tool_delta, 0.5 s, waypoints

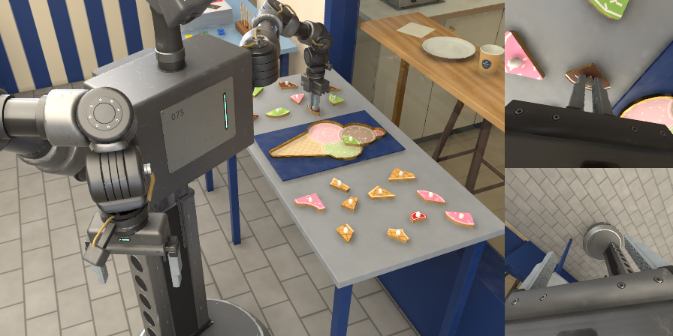R -199 660 584, 0 100 0, -100 0 7, 110. L 208 1068 1787, 0 100 0, 58 0 -81, 13. Base. Camera 1945, -2 61 80, 100 3 0

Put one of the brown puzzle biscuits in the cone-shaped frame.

R500500500 L500522458500500517499 B500500500
